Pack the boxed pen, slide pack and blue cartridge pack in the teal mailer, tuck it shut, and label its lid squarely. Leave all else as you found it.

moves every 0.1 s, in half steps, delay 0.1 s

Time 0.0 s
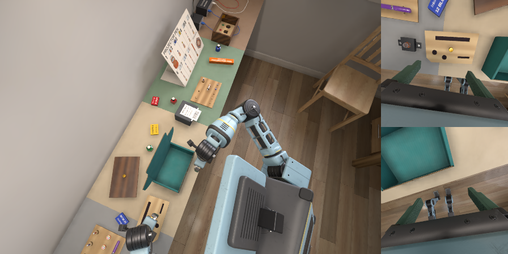C568 R523744298500600500546500589110e577702352 L462739219500600501546499589110e484697146

hold
R500496500 L500496500
R500488500e496508499 L500488500e495506504
R500478500e494508500 L502478499e492508502
R500470500e493498498 L500468500e495498504
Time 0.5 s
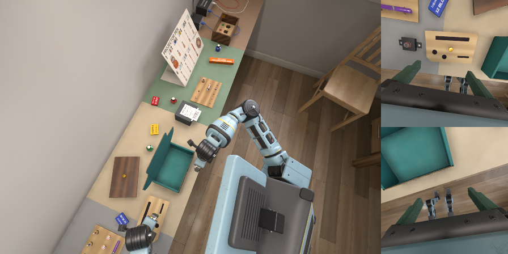C568 R523742298500600500546500589110e576702352 L462737219500600501546499589110e483698146

R500460500e494486495 L500460500e497486505
R500452500501500502500e496478495 L500452500501500502500e498480507
R500444500e496470493 L500444500e500472506
R502448499e496470493 L500448500e500470508
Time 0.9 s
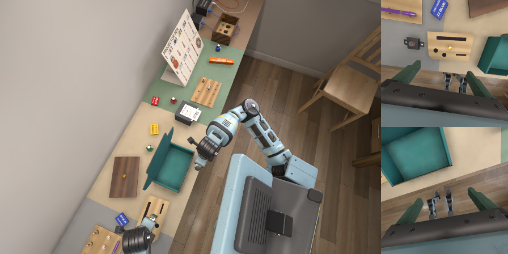C568 R523732298499600500546500589110e575700351 L462727219499600501546499589110e482695147

R500454500e498470492 L500454500e500470508
R500462500e498470494 L500462500e501470504
R500456500e500466494 L501456502e503466503
R500452500e500462494 L500454500e503466503
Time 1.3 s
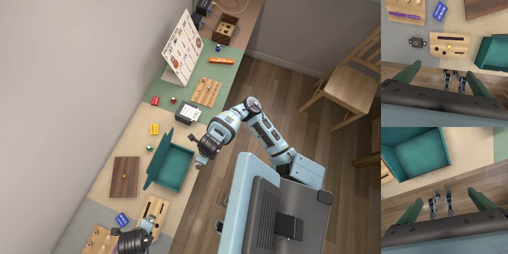C568 R523722298499600500546500589110e575693350 L462717219499600501546499589110e483689149

R500454500e502460493 L502454499e503464503
R499456498e502460493 L500454500e505460503
R500456500e504460493 L500454500e507458502
R500452500501500502500e504458493 L500452500e507458502
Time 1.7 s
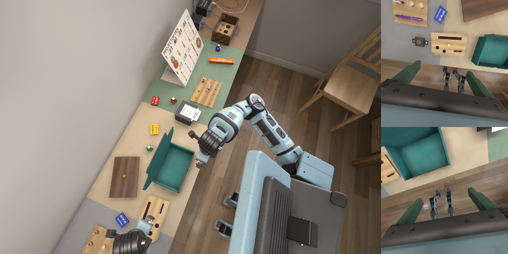C568 R523713298499600500546500589110e575684348 L462707219499600501546499589110e484680150

R500454500e504460493 L500456500501500502500e507462502
R502462499e504464493 L502462499e507466502
R500466500e506466492 L500464500e507466502
R500464500e508462491 L500464500e509462503
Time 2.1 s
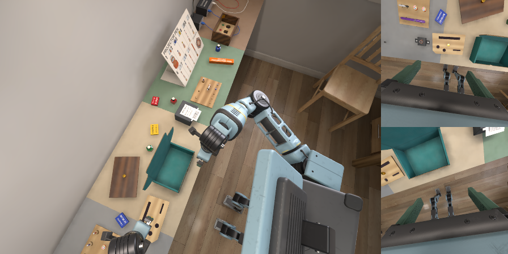C568 R523702298499600500546500589110e576676347 L462697219498600502546499589110e485672150

R500460500e510458491 L500462500e511460503
R500462500e509460489 L500462500e511462503
R502466499e509464489 L502466499e514464504
R500466500e511464486 L500466500e516464504
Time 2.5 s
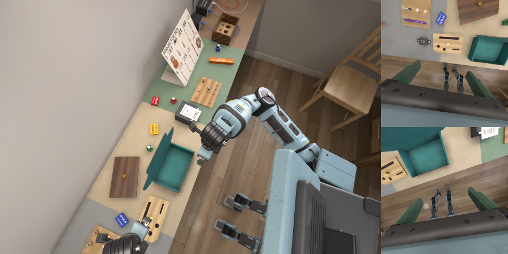C568 R523694298499600500546500589110e578667345 L462688219498600502546499589110e487663151

R498470501e514464483 L500470500e518464505
R498482501499500498500e516468483 L498482501499500498500e521468506
Re511484486 L498496501e515482508
R499506502499500498500 L498508501498500499500e504502507
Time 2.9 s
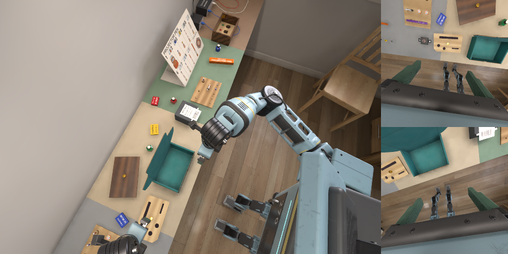C568 R523688298499600500546500589110e581659342 L462682219499600502546499589110e491655152

L498508501
L499496502500500500500
L500490500
hold
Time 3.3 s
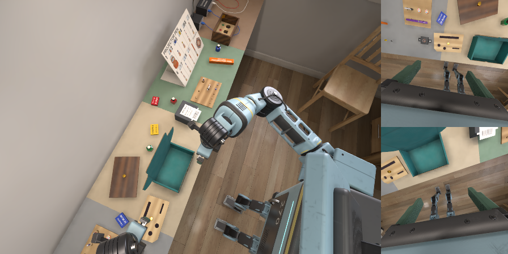C568 R523690299500600500546500589110e582660341 L461684220500600500546500589110e492656153

E497500
E479501
E451503
E424505
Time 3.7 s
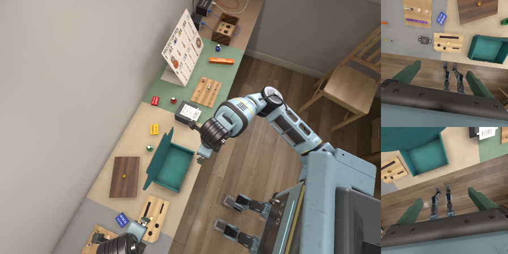C568 R523689299500600500546500589110e582660341 L461684219500600500546500589110e492656153

E413505
E425504
hold
hold
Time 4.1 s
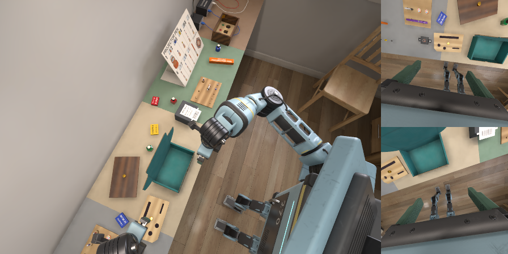C568 R523689299500600500546500589110e582660341 L462684219500600501546500589110e492656153

hold
hold
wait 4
B502497500
B505493501
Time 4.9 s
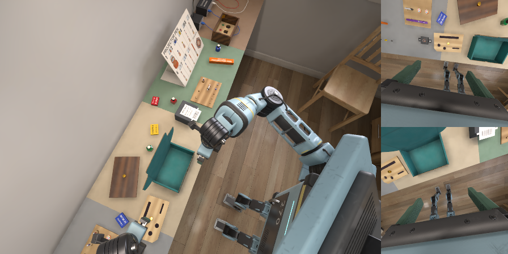C568 R523689299500600500546500589110e582660341 L462684219500600501546500589110e492656153

B507489502
B510485503
B513481504
B516478504
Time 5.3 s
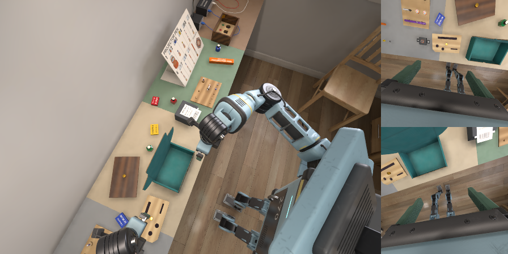C568 R522689303500600500545500589110e581660346 L461684224500600501545499589110e491656158

B518475504
B519472505
B521469506
B523467506
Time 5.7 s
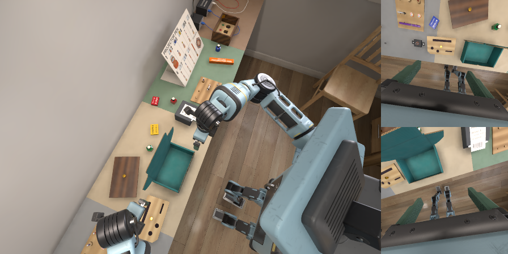C568 R519689315500600500544500590110e577660359 L459684235500600501544499590110e490656169

B524466506
B525464506
L500500500 B526463507
R500500500 B526463507
